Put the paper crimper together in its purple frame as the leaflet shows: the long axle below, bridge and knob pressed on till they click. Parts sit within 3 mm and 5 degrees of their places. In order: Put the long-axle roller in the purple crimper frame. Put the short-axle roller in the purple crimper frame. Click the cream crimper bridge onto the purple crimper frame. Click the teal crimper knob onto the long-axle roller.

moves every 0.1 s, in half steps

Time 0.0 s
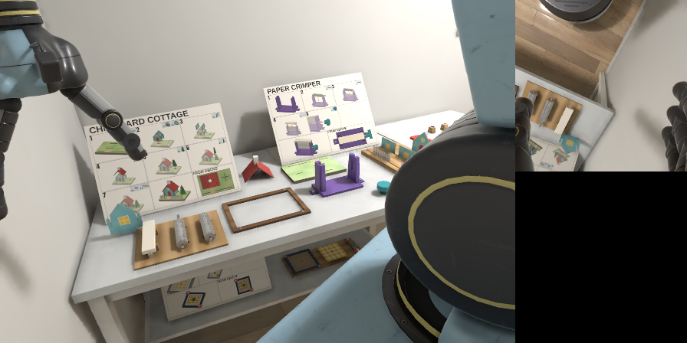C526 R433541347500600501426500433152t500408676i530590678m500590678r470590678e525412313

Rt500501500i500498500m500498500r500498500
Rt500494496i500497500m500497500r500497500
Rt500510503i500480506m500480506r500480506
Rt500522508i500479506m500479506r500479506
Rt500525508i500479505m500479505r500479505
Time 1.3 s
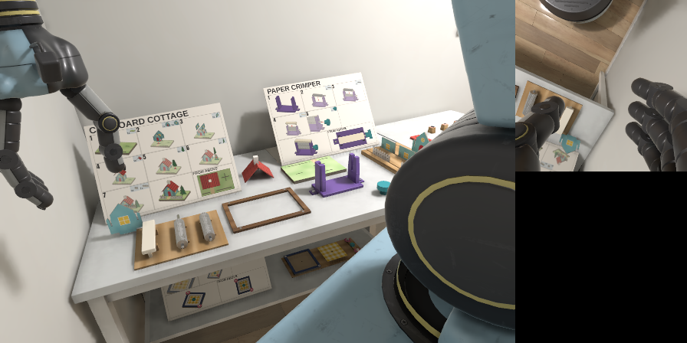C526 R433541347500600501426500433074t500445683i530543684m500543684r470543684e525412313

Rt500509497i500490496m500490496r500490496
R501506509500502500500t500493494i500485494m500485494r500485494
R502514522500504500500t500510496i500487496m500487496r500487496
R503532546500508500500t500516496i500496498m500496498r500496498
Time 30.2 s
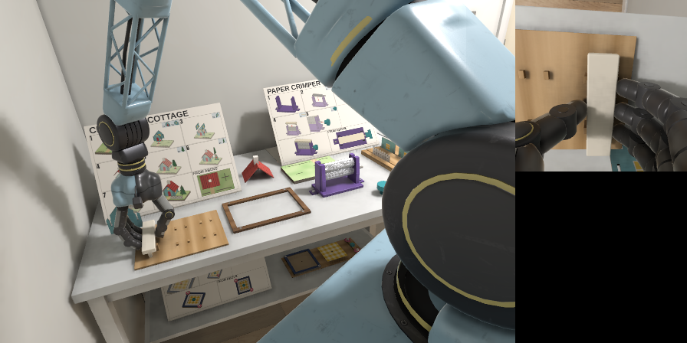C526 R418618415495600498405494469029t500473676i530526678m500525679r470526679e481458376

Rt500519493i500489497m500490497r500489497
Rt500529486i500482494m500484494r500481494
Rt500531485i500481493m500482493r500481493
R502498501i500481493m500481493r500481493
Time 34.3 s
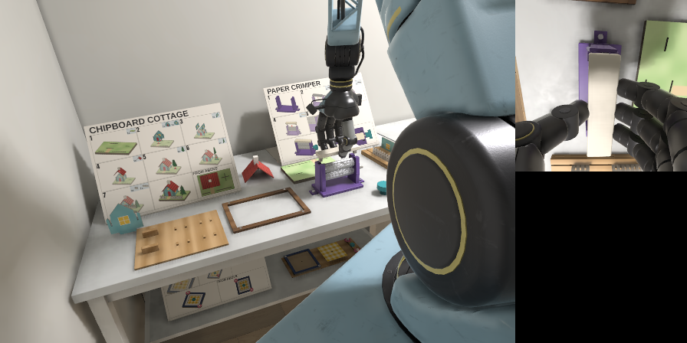C526 R551594471499600505469494595025t500475675i530524678m500524678r470524678e538444386

R499508502
R500510500
R500512500
R500512500
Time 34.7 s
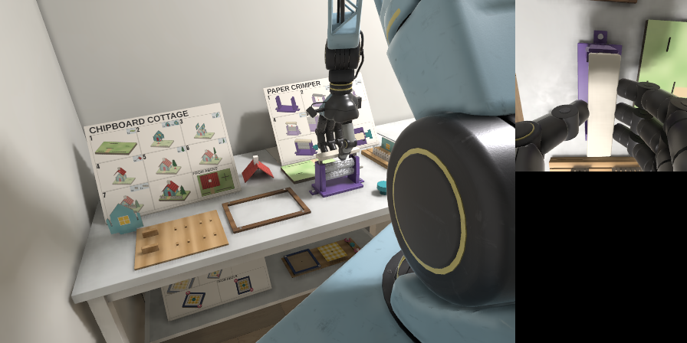C526 R551596471499600505469495595025t500475675i530524678m500524678r470524678e538445387

R500512500
R501510498
R500510500
R500510500
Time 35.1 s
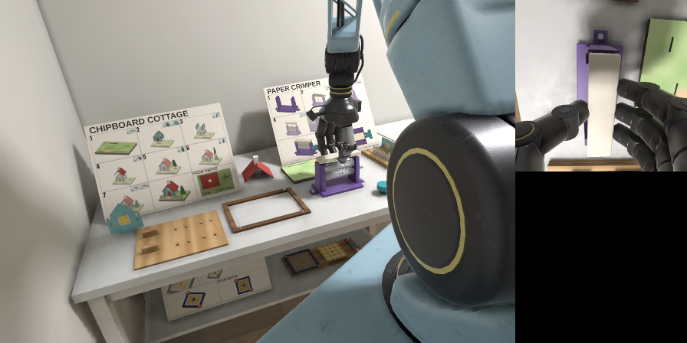C526 R551599471499600505469495595025t500475675i530524678m500524678r470524678e539446388

R500512500
R500512500
R500516500
R500520500
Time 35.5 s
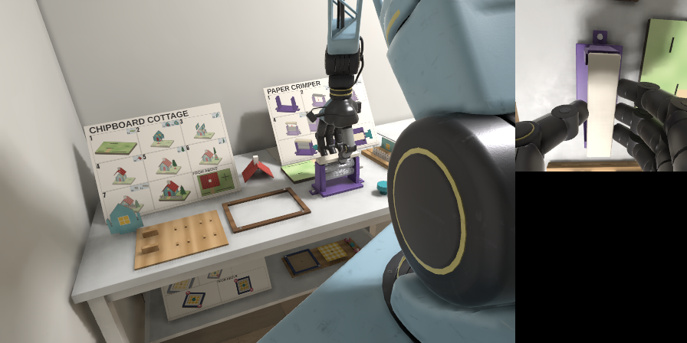C526 R551599471499600506469494595025t500475675i530523677m500524677r470524678e539447389

R501524498
R501530498
R499502502500500500500
R500500500
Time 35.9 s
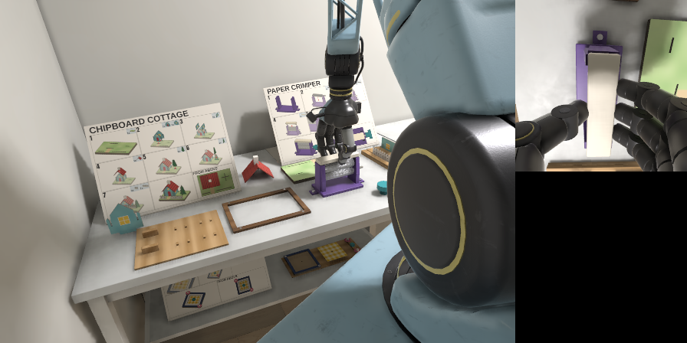C526 R551599471499600506469494595025t500475675i530523677m500523677r470523678e539447389

hold
hold
hold
hold
R502502501498500499500
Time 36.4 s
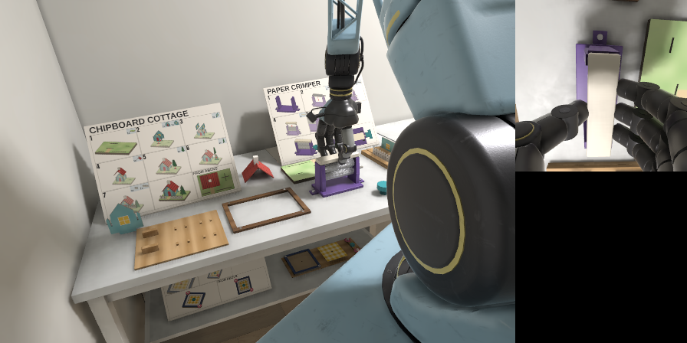C526 R551599471499600506469494595025t500475675i530523677m500523678r470523678e539446389

hold
R502500501
R503498499
R500496500
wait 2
Rt500521492i500495499m500486496r500494498
Rt500507502i500509504m500505504r500508503
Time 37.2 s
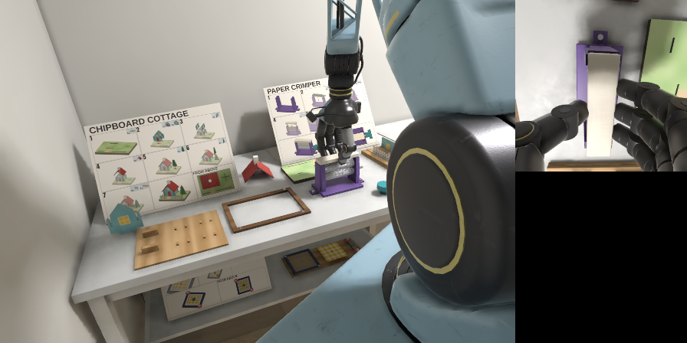C526 R551599471499600506469494595025t500475675i530523677m500523678r470523678e539447389

Rt500473509i500557503m500530506r500557503
R502498501t500443504i500587488m500557502r500587488
Rt500438499i500584477m500552499r500584477
Rt500453493m500535495
